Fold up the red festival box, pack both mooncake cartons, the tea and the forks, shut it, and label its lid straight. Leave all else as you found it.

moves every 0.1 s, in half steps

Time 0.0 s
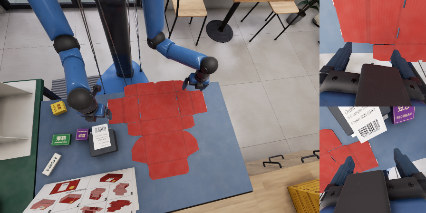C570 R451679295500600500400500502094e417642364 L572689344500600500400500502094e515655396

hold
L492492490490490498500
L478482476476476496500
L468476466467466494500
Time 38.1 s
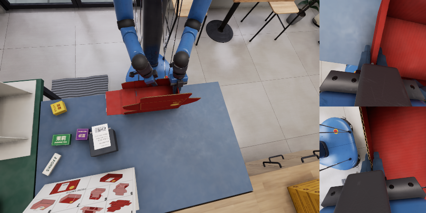C570 R519703355538592501517494402007e473666428 L551703342508593465402502483014e571664436

L500554498
L500544498501496496500
R497512504
hold
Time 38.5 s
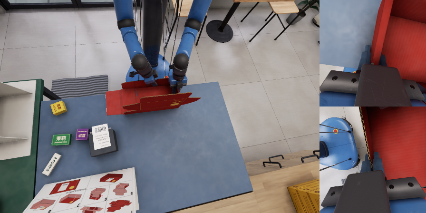C570 R519703355538592501517494402007e473666428 L551706342507594465402501482014e571665436

hold
L500512498499498496500
L500498498498498498510
L500494498498498498503
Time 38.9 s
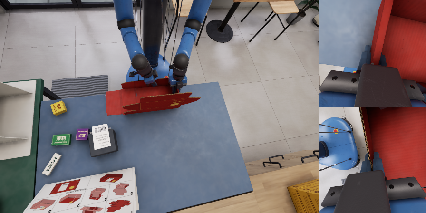C570 R519703355538592502517495402007e473667428 L550706342507594466402501482014e571665436

L500496498
L499510496496498499500
L499522496
L500526498500500500500
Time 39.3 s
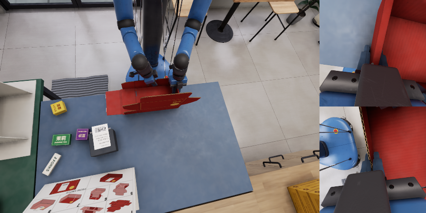C570 R518703355538592501517495402007e473666428 L550706342506593465402500482016e571665436

L500524500
hold
hold
L503506496
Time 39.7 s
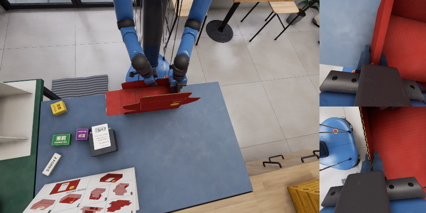C570 R518703355538592501517494402007e473666428 L550706342506594467402500482016e571665436

L503492496496498497505
L501492496
L498496498
hold
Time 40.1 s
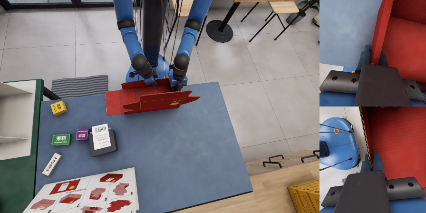C570 R518703355538592502517495402007e473667428 L551705341507594466402500481016e571665436

hold
hold
L500498498
L500490498
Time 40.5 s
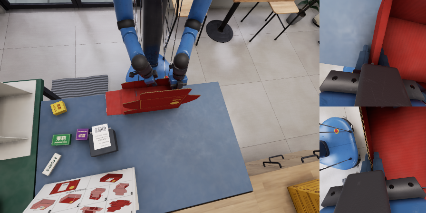C570 R518703355538592502517495402007e473667428 L551705342507593465402500481021e571665436

L498484500
L498488500
hold
hold
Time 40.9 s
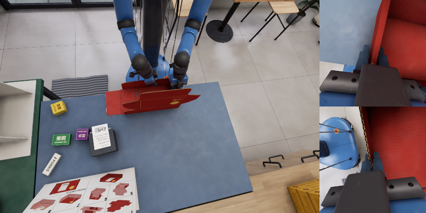C570 R518703355538592502517495402007e473667428 L550702342507593465402500481021e571665436

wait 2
L500498498501502496488
L502496498501502492500
L502496498501500492500
L502496498501500492500
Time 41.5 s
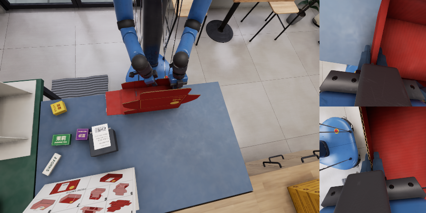C570 R518703355538592502517495402007e473667428 L551702342510593466402504482014e570664435

hold
L501498496501500496500
L501498496501500496495
hold
hold
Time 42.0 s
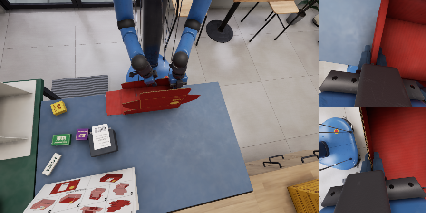C570 R518703355538592502517495402007e473667428 L551702341511593466402505483014e570664435

L500514498500498498500
L500530498500498500500
L502544500500498500500
L502556500502498500500
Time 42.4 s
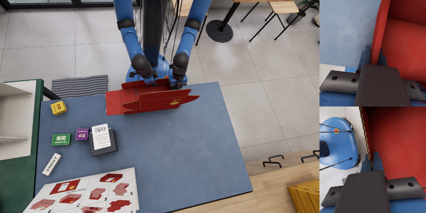C570 R518703355538592502517495402007e473666428 L550705341508593465401502483014e571664436

L502548500502498498505
L504534503503498494504
hold
L504530501
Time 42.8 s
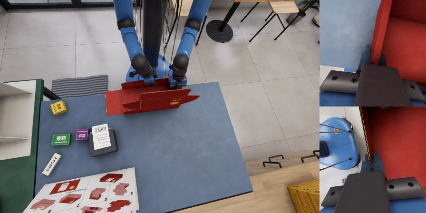C570 R518703355538592502517495402007e473666428 L550706341507593465401501483013e571665436

hold
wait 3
L502516498498500500500
L500504498498500502490
L500502498498500502500
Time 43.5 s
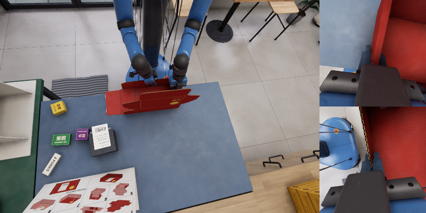C570 R518703355538592502517495402007e473667428 L550706341506593465401500483013e571665436

hold
hold
R499512504502498500537
hold
hold
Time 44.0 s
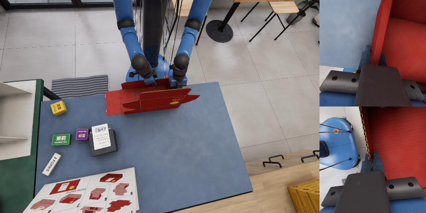C570 R518703355538592502517495402007e473667428 L550706341506593464401500483013e571665437

hold
R500508502
L500502498
hold
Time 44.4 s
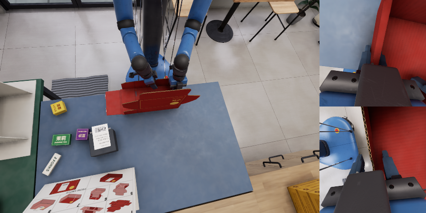C570 R518704356538592503518496402044e472667428 L550706341506593465401500483013e571665436

hold
hold
hold
R498494500498502500500
R485462495489508496500
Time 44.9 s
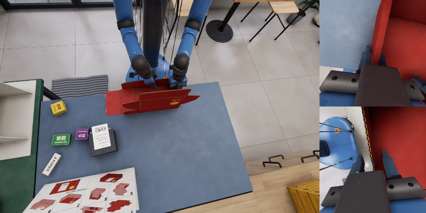C570 R518704356538592503517496402044e472667429 L550706341506593465401500483013e571665436

R473430489481518491500
R477436490492532486500
R486458487507544483497 L504502501
R491472482518550481500 L524500504
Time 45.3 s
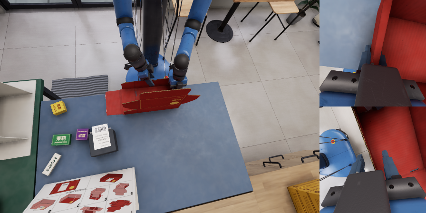C570 R513691353545588488494490401044e471667433 L550706341506593465401500483013e571665437

R494476479520548479500 L547500508
R496480475522546481500 L557498512500500500500
R497484473524546482481 L557498512
R495490469526544480500 L557498512
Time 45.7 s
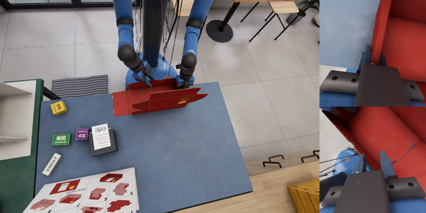C570 R512687348553583485458510410027e471667431 L562706343507594465402500482013e574666441

R496494465528542481486 L556498514
R500494467530542481500 L555498512
R500494467530542479494 L555500512500498500500
R500496467532540479500 L557500512
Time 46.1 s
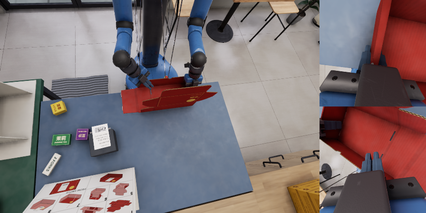C570 R512685340561578485436537433004e472666425 L574706346506593465401500483013e576666445

R499494469532538481495 L556500514500498500500
R499496469534538482500 L555500512
R501498470536538480500 L555500512
R501502470538536480500 L556502514
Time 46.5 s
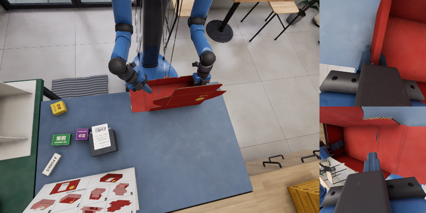C570 R512685333568572486428561466000e471665418 L587706349506594465402500482013e577666448

R501504470540534483500 L552502513
R503506472540532483500 L531502508
R505508472542530483500 L510502502498498500500
R505508474544530483500
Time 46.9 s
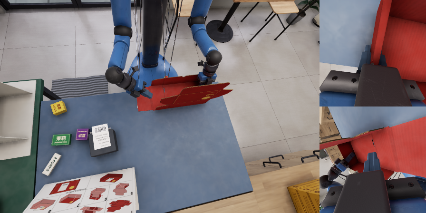C570 R513686327574567490434575505000e471664411 L594706351506594465402500481013e578666449

R507510475544528483500
R506512477543528485500
R506512477545528486500
R508512479545526486500
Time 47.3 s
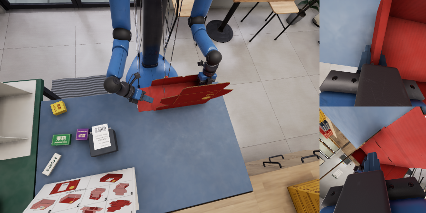C570 R514688322580560496448573544000e470662404 L594706351506594465402500481013e578667449

R505512481547524486500
R506512479547524488500
R506512479547524488500
R505512481549522488500
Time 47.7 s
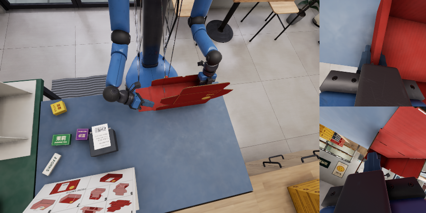C570 R516691317585552501465555576000e469659397 L594706351506594465402500481013e578667449

R505510481548522490500
R506512477550520491500
R506514477550516493500
R506514477543508496500
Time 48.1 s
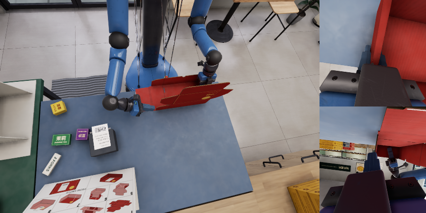C570 R517694312589545507481523595000e469654387 L594706351506594465402500481013e578667449

R506516477537502498500
R506516477533500500500
R504510487520500500500
R501502496508500499500
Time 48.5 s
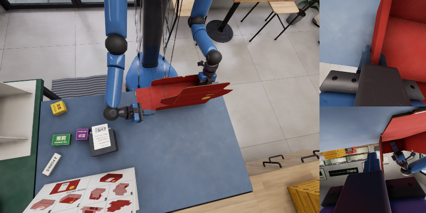C570 R518697308590540516482501598000e468644373 L594706351506594466402500481013e578666449

hold
hold
R535514508
R564526517500498502500
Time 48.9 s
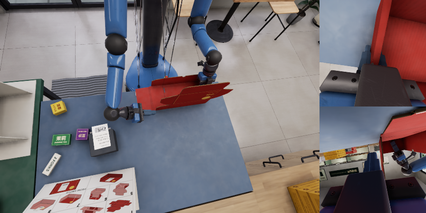C570 R521698309590540517482500598000e470644373 L594706351507593465402500481013e578667449

R542520538
R506508556
R498506567
R515510566500500498500
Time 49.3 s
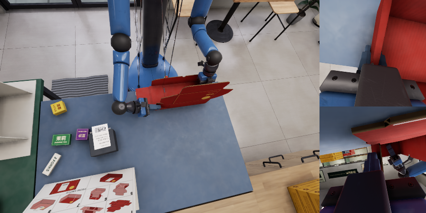C570 R526701319589541517481500598000e472653385 L594706351506594466402500482013e578667448

R532514559
R543514552
R550508550
R551504544
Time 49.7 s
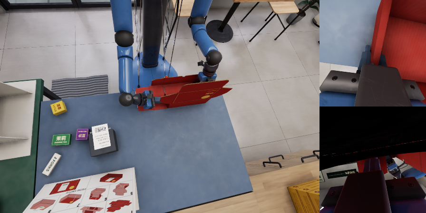C570 R534703331590541517481500598000e474660398 L594706351506594466402500482013e578667449

R555500520500502500500
R562500497500504500500
R558498470500512500500 L500502498
R550500458500518500500
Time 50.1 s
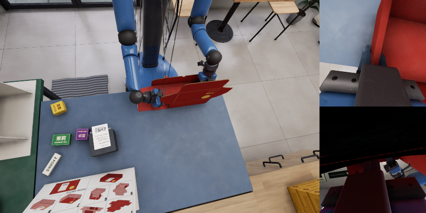C570 R547704331590541513485500599000e478660399 L594706351507594465402500481013e578667449

R530500471500514500500
hold
hold
hold
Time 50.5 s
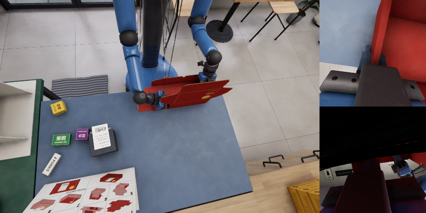C570 R551704328591541508491500600000e479659398 L594706351507594465402500481013e578667449

hold
R492500497
R459498491500498500500
R424496484500496500500
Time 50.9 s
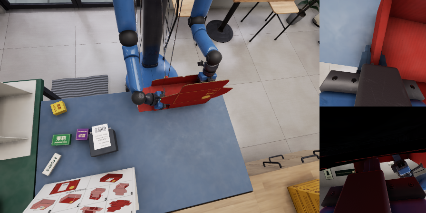C570 R547703327591541509491500600000e478659398 L594706351507594465402500481013e578667448

R406496489500496500500
R406496504500494500500
R413494531500492500500
R421492553500492500500
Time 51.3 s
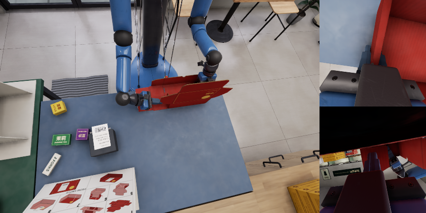C570 R527702328591541512487500599000e472660399 L594706351506594465402500481013e578667449

R427492566500492500500
R431492569500492500500
R431492569500494500500
R435492570502494500500
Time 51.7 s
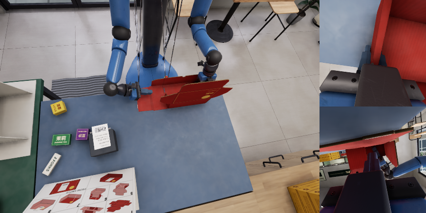C570 R511700342590541516483501598000e468664411 L594706351506593465402500481013e578667449

R458496574
R486500579
R509500577
R526500561
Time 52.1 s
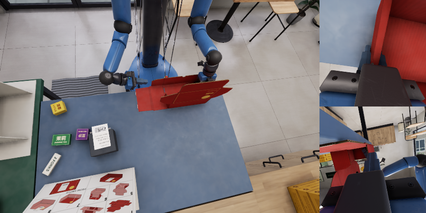C570 R507700358590541517481500598000e470666426 L594706351506594465402500481013e578667449

R550504529
R564504493500500498500
R547502462
R523502441
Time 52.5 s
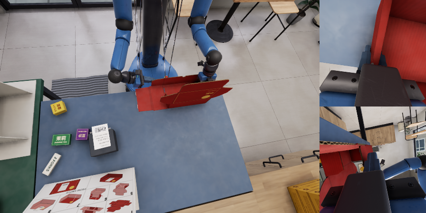C570 R517701359590541518481500598000e471667427 L594706351507594465402500481013e578667449

R523506437
R538510444
R550512458
R559512468
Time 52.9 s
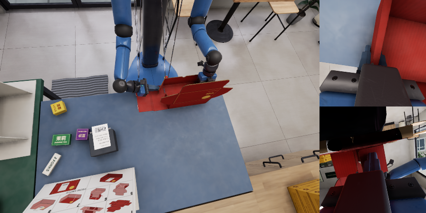C570 R525703347590540518481500598000e471665415 L594706351507594466402500480013e578667448

R563508475
R562502481
R559500502
R554498528
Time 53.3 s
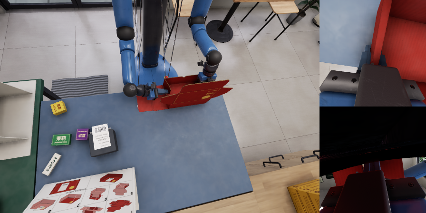C570 R539704344590540518481500598000e474664411 L594706351507594465402500481013e578667449

R542500550
R529498556
R516498537
hold
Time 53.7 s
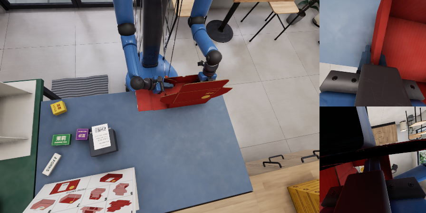C570 R546703354590541517481500598000e474666420 L594706351506593465402500482013e578667449

hold
hold
hold
hold
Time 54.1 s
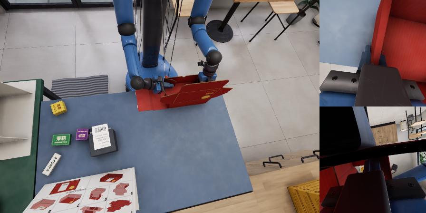C570 R546703354590540517481500598000e474666420 L594706351506594465402500482013e578667449

R455500492
R412494480
R406478469
R420460459500500498500
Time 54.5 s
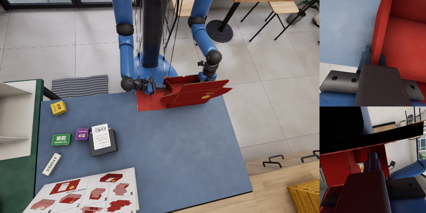C570 R531701350590540517481500598000e472666419 L594706351506594465402500482013e578667449

R442440449503500494500
R464422441505498493535
R475416437505498495500
R475414437505500493540
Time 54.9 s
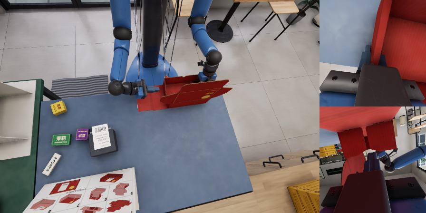C570 R522686338592536518481498598000e470663407 L594706351506594465402500481013e578667449

R475416437505500493540
R477422433503500492540
R492446419503500492540
R505474405505500493537
